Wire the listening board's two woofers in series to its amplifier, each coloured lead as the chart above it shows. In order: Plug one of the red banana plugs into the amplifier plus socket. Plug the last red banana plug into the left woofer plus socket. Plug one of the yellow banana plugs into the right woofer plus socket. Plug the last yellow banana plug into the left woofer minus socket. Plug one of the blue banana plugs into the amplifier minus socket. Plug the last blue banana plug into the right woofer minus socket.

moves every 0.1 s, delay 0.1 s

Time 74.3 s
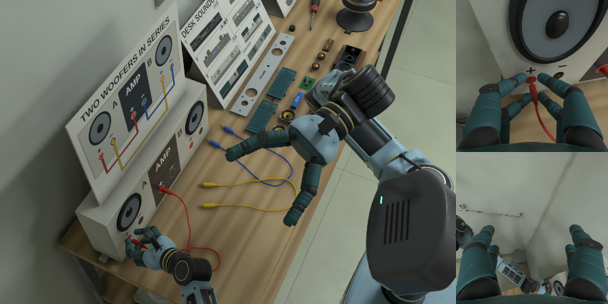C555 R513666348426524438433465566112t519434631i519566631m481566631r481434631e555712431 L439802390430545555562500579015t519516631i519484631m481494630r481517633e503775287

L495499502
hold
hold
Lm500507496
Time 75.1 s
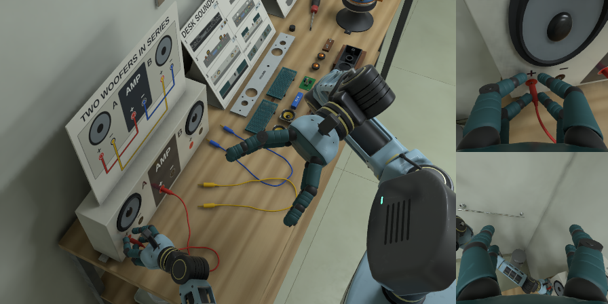C555 R513666348426524437433465566112t519434631i519566631m481566631r481434631e555712431 L438802391430545555562500579015t519516631i519485631m481493629r481517632e502774288

Lt500504500i500496500m500498500r500504500
Lt500503500m500497500r500503500
hold
Li500495501
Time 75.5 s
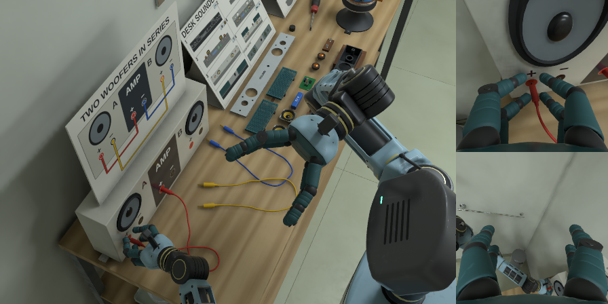C555 R513667348426524437433465566112t519434631i519566631m481566631r481434631e555712431 L438802391430545555562500579018t519519631i519484630m481491629r481521633e502774288

Li500495501
L500499499500499501500i500494501
L503500499500494501500
L507501499500488500500i500494502
L510502499500484500500i500495502
L511502499500484500500i500501500m500494501r500500499
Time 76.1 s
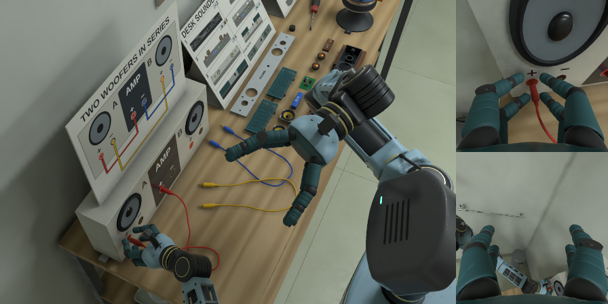C555 R513667348426524437433465566112t519434631i519566631m481566631r481434631e555712431 L438802391427545551557500582023t519519631i519479631m481490629r481521633e504775290

L509500499500488500500i500503499
Lm500494501
Lr500499499
Lm500497501r500498499
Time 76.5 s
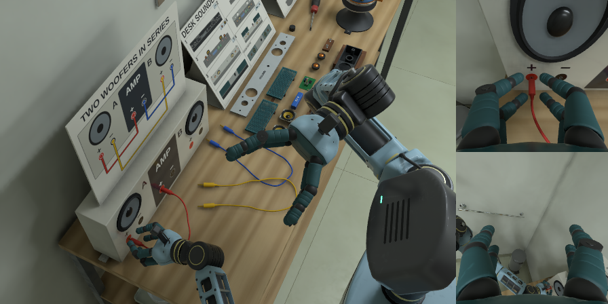C555 R513666348426524437433465566112t519434631i519566631m481566631r481434631e555712431 L441803390420545540545500589023t519519631i519480631m481486630r481521632e509775296

Li500501500
hold
Lr500499500
Lm500513498r500487498
hold
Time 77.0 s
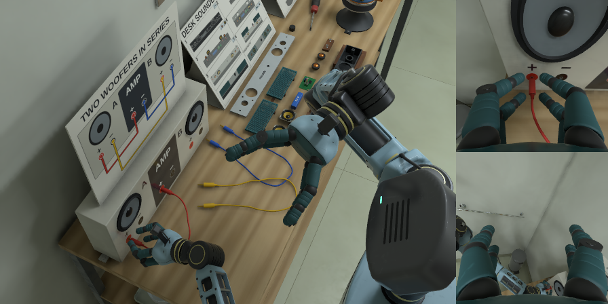C555 R513667348426524437433465566112t519434631i519566631m481566631r481434631e555712431 L441803390420545539544500590021t519519631i519481631m481482631r481519631e509775296

Lm500512497r500487497
Lm500508497r500490497
Lm500512495r500486495
Lm500515493
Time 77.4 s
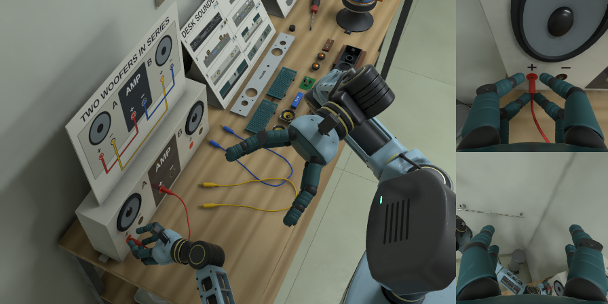C555 R513667348426524437433465566112t519434631i519566631m481566631r481434631e555712431 L441803390420545539544500590021t519519631i519481631m481491630r481510630e509775296

Lm500516492
Lm500517491
hold
hold
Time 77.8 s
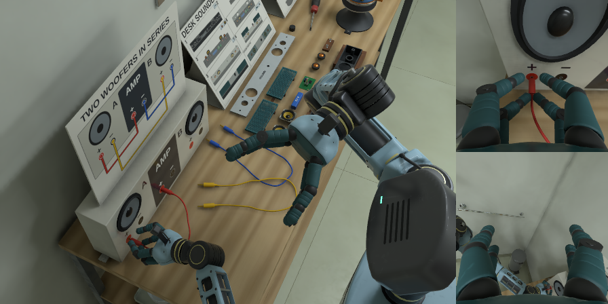C555 R513667348426524437433465566112t519434631i519566631m481566631r481434631e555712431 L441803390420545539544500590021t519519631i519481631m481492630r481509631e509775296

hold
hold
L499500498
hold
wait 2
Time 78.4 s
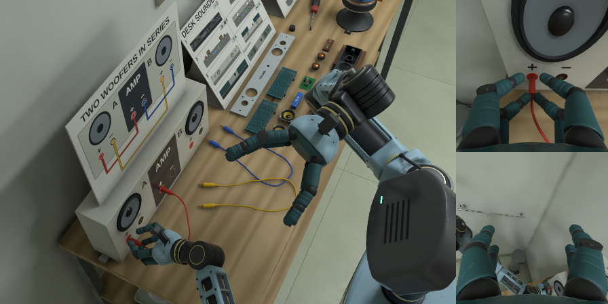C555 R513667348426524437433465566112t519434631i519566631m481566631r481434631e555712431 L441803390420545539544500590021t519519631i519481631m481492630r481509631e509775296

L497499500
L495499501
L493498503
L491498504m500507498
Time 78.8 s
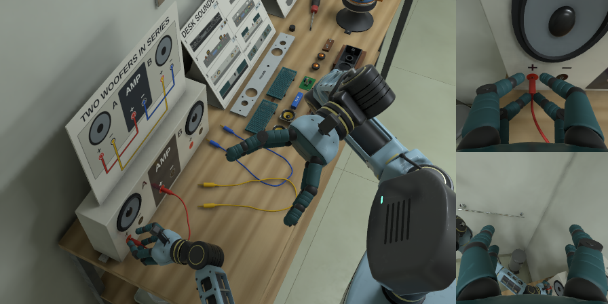C555 R513666348426524437433465566112t519434631i519566631m481566631r481434631e555712431 L441803390420546539544500590021t519519631i519481631m481492630r481509631e509775296

L489499504500500501500m500511496
L488500504m500514494
L489500504m500516493
L491500503m500516492
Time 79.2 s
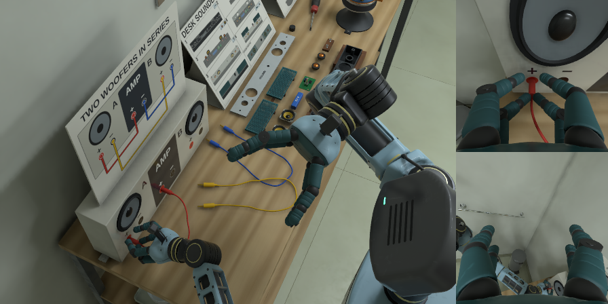C555 R513666348426524437433465566112t519434631i519566631m481566631r481434631e555712431 L439803391420546539544500590021t519519631i519481631m481491630r481509630e508774298

Lm500517491
hold
L491500503
hold
hold
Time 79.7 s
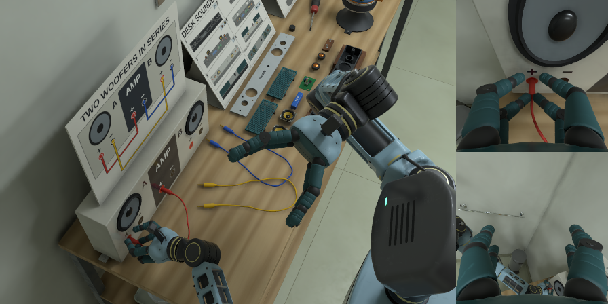C555 R514666347426524438434465566112t519434631i519566631m481566631r481434631e555712431 L439803391420546539544501590021t519519631i519481631m481492629r481509630e508773298

L495500501
L498499499
L501499498
L503499497
L503499497
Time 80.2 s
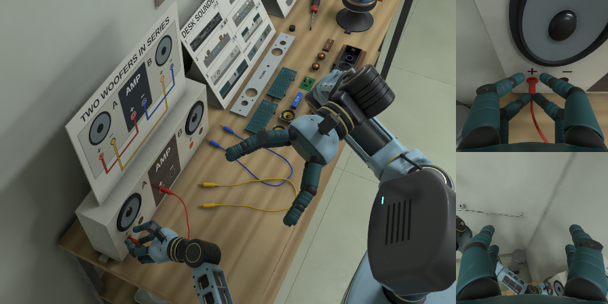C555 R513667348426524437433465566112t519434631i519566631m481566631r481434631e555712431 L439803391420546539544500590021t519519631i519481631m481492629r481509630e508774297

L503499497m500509497
Lm500513496
Lm500514495
Lm500516493
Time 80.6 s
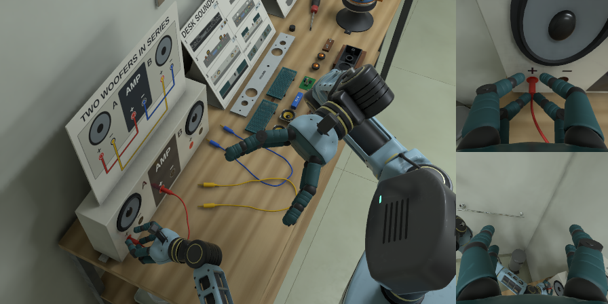C555 R513667348426524437433465566112t519434631i519566631m481566631r481434631e555712431 L440802391420545539544501590021t519519631i519481631m481492631r481510631e509774297

R500501499t500506500i500494500m500494500r500506500 Lm500497498r500505499
R496510508500502499500t500512500i500488500m500488500r500512500 Lm500485500r500512500
R491522518499505498500t500511500i500489500m500489500r500511500 L501499499m500484500r500513500
R486534529499508497500t500511499i500489499m500489499r500511499 L500499500m500489501r500508500
R483541536499509496500t500511500i500489500m500489500r500511500 L500498500m500498500r500501500
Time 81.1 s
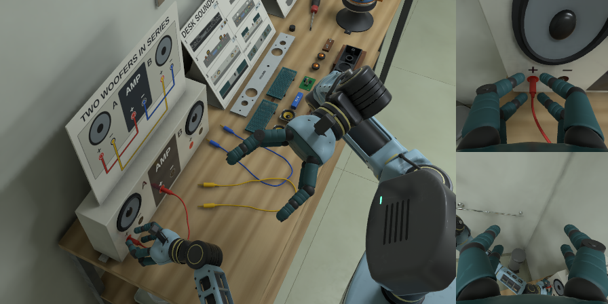C555 R511670350425524439434466568095t519445631i519556632m481556632r481444632e557715432 L440802390420545539544500590021t519519631i519481631m481482630r481519631e509775296

R482545539499509496500t500512500i500489500m500489500r500511500 L506489496m500502500r500498500e497501496
R482547539499510496500t500512500i500488500m500488500r500512500 L511478490500499499500
R482548538499510496500t500512500i500489500m500489500r500511500 L514468479499497497500
R483548538499510495500t500512500i500489500m500489500r500511500 L513464467498493494500i500499500
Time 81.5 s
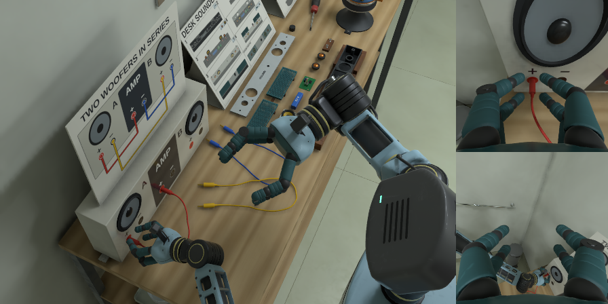C555 R505684364420526447441470575068t519459631i519543631m481543631r481457631e568730436 L441800390420545539544500590021t519519631i519481631m481480631r481520631e509775295

R483548538498510495500t500512500i500488500m500488500r500512500 L508463455496489491500e510508488
R484548538498510496500t500512500i500488500m500488500r500512500 L503464447495486488500e521509497
R484549538498510496500t500510500i500488500m500488500r500512500 L499466441495485486500e524507503
R485550538499510496500t500506500i500492500m500492500r500508500 L498468439495484485500e520505507
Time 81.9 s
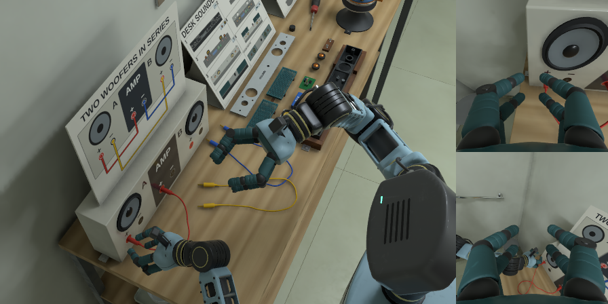C555 R498701378415529455448475582039t519474631i519530632m481530632r481470631e583742437 L445787377421554530535500594022t519519631i519481631m481481631r481519631e512778290

R486550538498510496500t500503500i500494500m500494500r500506500 L498468439496484486500e517501512
R487550537498510496500t500503499i500496499m500496499r500504499 L498470441496484486500
R488551537498510496500t500507498i500489497m500489497r500511497 L498474448497486488500e498496509
R490552537498510496500t500501500i500498500m500498500r500502500 L499480459497488490500e491495506
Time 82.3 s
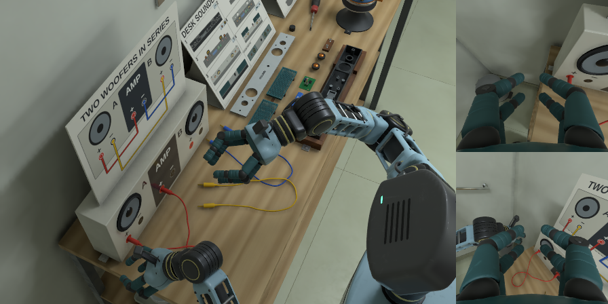C555 R493719391412531464457480588024t519481631i519521631m481521631r481479631e596749434 L445777356428568514518499598022t519519631i519480631m481481631r481519631e519780293

R491553536498510496500t500498501 L499487474498492494500
R492553536498510496500
R493553536497511496500
R494553536497511497500
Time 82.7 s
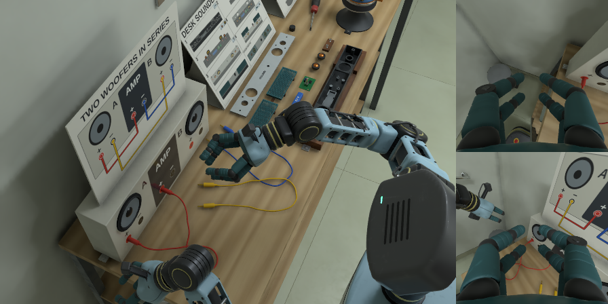C555 R489737405410534473466484593020t519482631i519518631m481518631r481482631e605753430 L445772345433574506508500600022t519519631i519480631m481481631r481519631e517779294

R495553535497511497500
R496553535497510497500
R497554534497510496500
R497554534497511496500
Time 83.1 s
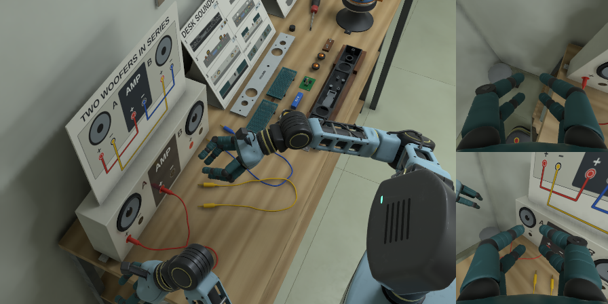C555 R487756418409537482477489597021t519481631i519519631m481519631r481481631e610757426 L445772345433574505507500600022t519519631i519480631m481481631r481519631e516778294

R498555534496511497500
R499554533496511497500
R500555533496511497500
R500555532496511497500
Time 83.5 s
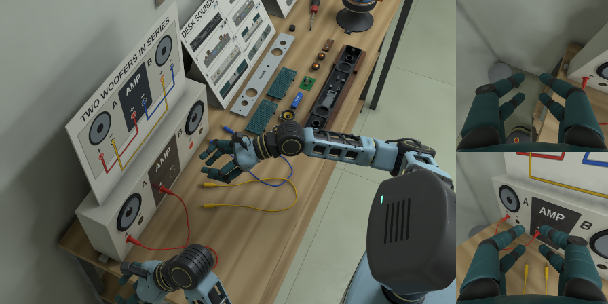C555 R486775430408539491488494599021t519481631i519519631m481519631r481481631e611762422 L445772345433574505507500600022t519519631i519480631m481481631r481519631e516778294

R500555528496510498500
R500554523497508498500
R500548514
R500539507499503499500
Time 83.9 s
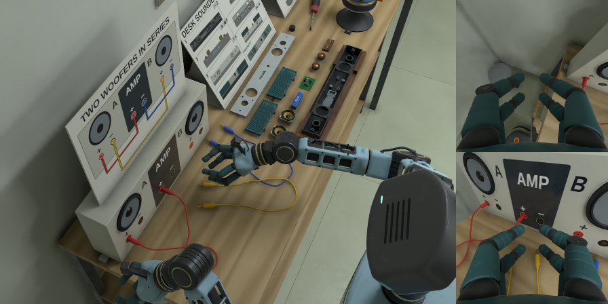C555 R485792440409542499498499600021t519481631i519519631m481519631r481481631e609766419 L445772345433574505507500600022t519519631i519480631m481481631r481519631e516778294

R500524502
hold
hold
hold
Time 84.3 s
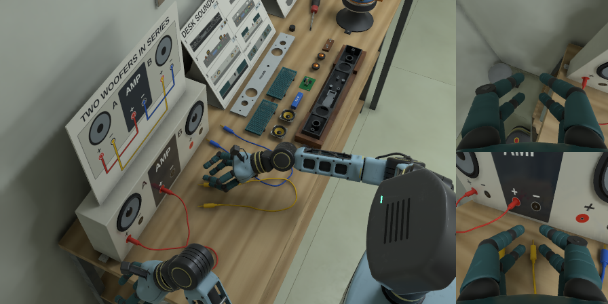C555 R485805443409542502502500600021t519481631i519519631m481519631r481481631e607768417 L445772345433574505507500600022t519519631i519480631m481481631r481519631e516778294

hold
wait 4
R501498498
hold
hold
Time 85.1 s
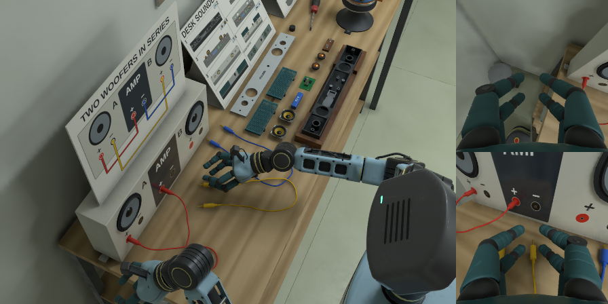C555 R485805443410543502502500600021t519481631i519519631m481519631r481481631e607768417 L445772345433574505507500600022t519519631i519480631m481481631r481519631e516778294

hold
R500502499t500501500i500499500m500499500r500501500
R501505500t500506498i500492497m500492497r500508497
R501508500t500503500i500497500m500497500r500503500
R501509500501499500500t500506498i500490497m500490497r500510497
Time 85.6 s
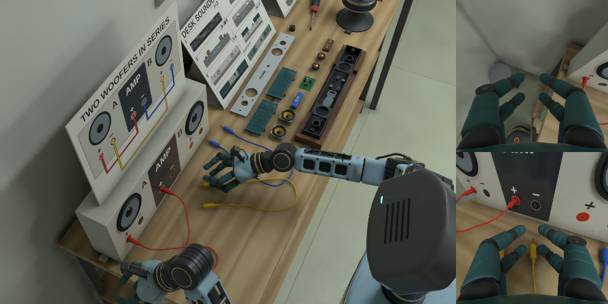C555 R485806443410543502502500600015t519484630i519515630m481515630r481485630e607769417 L445772345433574505507500600022t519519631i519480631m481481631r481519631e516778294

R500509499t500499501i500502501m500502501r500498501
R500510499i500502501m500502501r500498501
R500510499t500498501
R501511499
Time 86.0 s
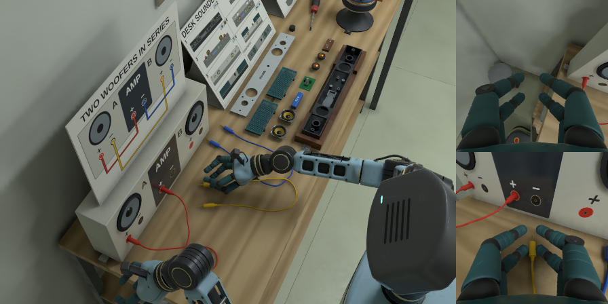C555 R485809443409543501501500600013t519485631i519514631m481514631r481486631e606769416 L445772345433574505507500600022t519519631i519480631m481481631r481519631e516778294

R501510499
R501509498
hold
hold
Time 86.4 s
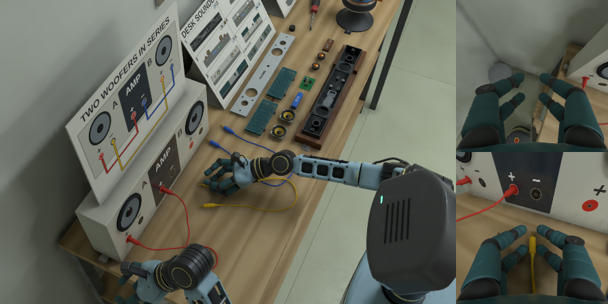C555 R486813443410543501501499600014t519485631i519515631m481515631r481485631e605771415 L445772345433574505507500600022t519519631i519480631m481481631r481519631e516778294

R501500499
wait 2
R500500499
R500501499
hold
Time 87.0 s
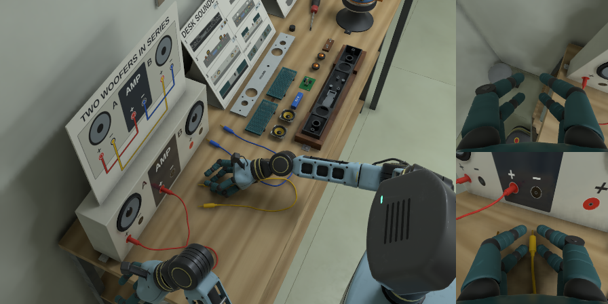C555 R486814443410543501501499600014t519485631i519515631m481515631r481485631e604771415 L445772345433574505507500600022t519519631i519480631m481481631r481519631e516778294

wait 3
Rr500499500
hold
hold
Rm500486496r500503500
Rr500515495
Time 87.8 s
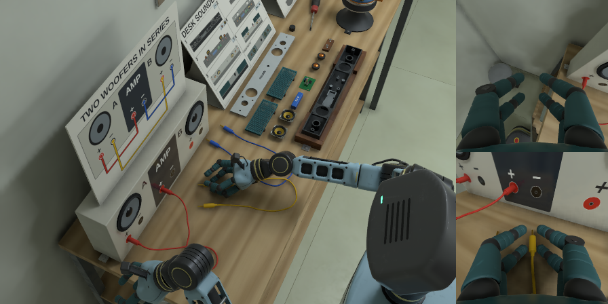C555 R486814443410543501501499600014t519485631i519515631m481515631r481485631e604771414 L445772345433574505507500600022t519519631i519480631m481481631r481519631e516778294

Rm500488496
Rm500484493
Rm500483491
hold
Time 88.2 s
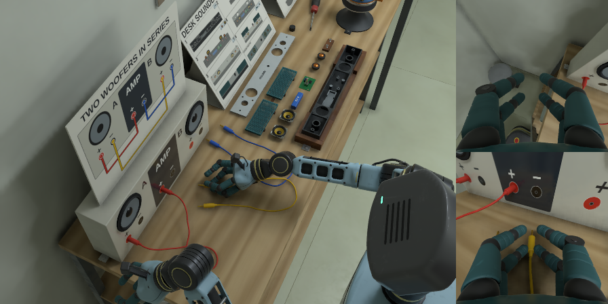C555 R486814443410543501501500600014t519485631i519515631m481510630r481486631e604771414 L445772345433574505507500600022t519519631i519480631m481481631r481519631e516778294

R500500499m500484492
hold
hold
R501492499
R504485499500501500500
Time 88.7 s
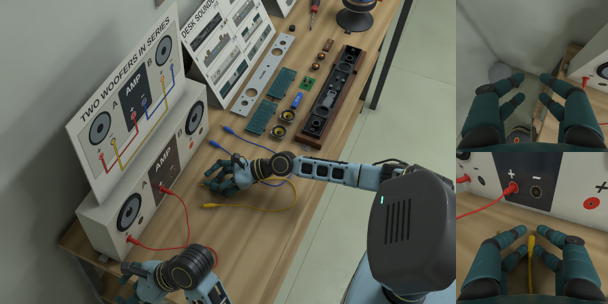C555 R486814443410543501501499600014t519485631i519515631m481509630r481486631e604771414 L445772345433574505507500600022t519519631i519480631m481481631r481519631e516778294

R511479499500504500500
R519478499500508500500
R519479505500513500500
R514481515500516501500
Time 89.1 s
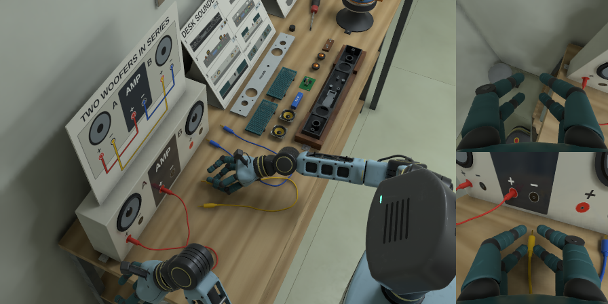C555 R488810444410543504504500600014t519485631i519515631m481509630r481486631e609769416 L444772345433574505507500600022t519519631i519480631m481481631r481519631e516778294

R503483527500518501500
R494486535500519500500
R487489537500518500500
R484493535500517500500
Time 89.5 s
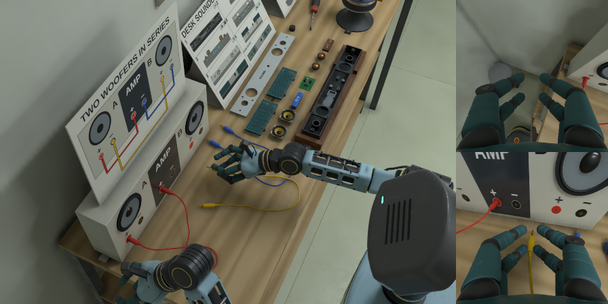C555 R491803452412543522524500597014t519485631i519515631m481509630r481486631e610774409 L445772345433574505507500600022t519519631i519480631m481481631r481519631e516778294

R484497527500515500500
R486500518500512500500
R490500508500508500500
R495500502
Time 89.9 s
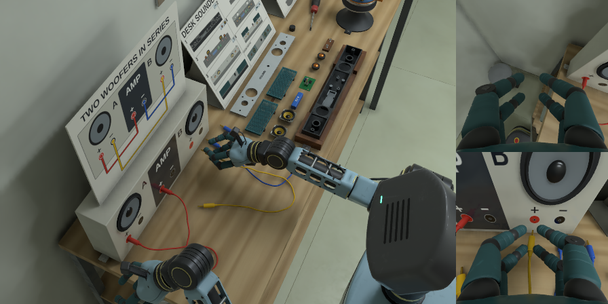C555 R486801462417543537541501591014t519485631i519515631m481509630r481486631e598779403 L445772345433574505507500600022t519519631i519480631m481481631r481519631e516778294

hold
hold
hold
hold
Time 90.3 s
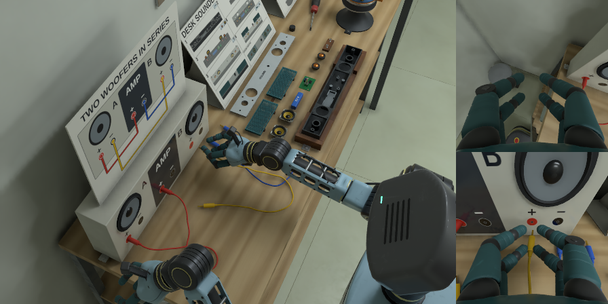C555 R485802463419543540544501590014t519485631i519515631m481509630r481486631e595780402 L445772345433574505507500600022t519519631i519480631m481481631r481519631e516778294

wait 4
R495499502501496500500
R491498505501493500500
R489498508501492500500
R491498508500493500500e498484527
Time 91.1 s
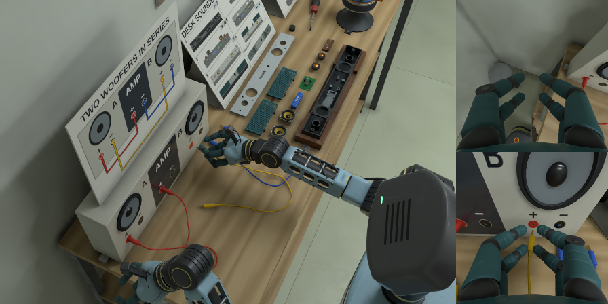C555 R482802464417543536540500592014t519485631i519515631m481509630r481486631e595778404 L445772345433574505507500600022t519519631i519480631m481481631r481519631e516778294

R493499506500495500500
R495498503 L501499498
R495499501
R495499501
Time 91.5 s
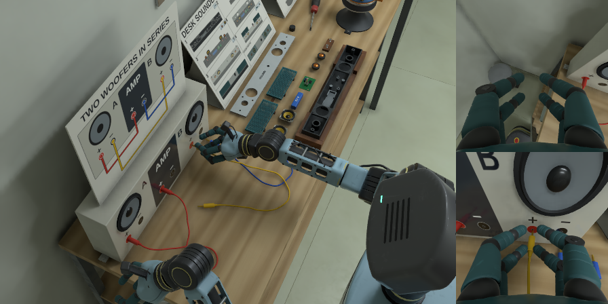C555 R480801467415543532535500594014t519485631i519515631m481509630r481485631e594774411 L445772345433574505507500600022t519519631i519480631m481481631r481519631e517778294

R495499502
R495499502
R495499502
R494499502
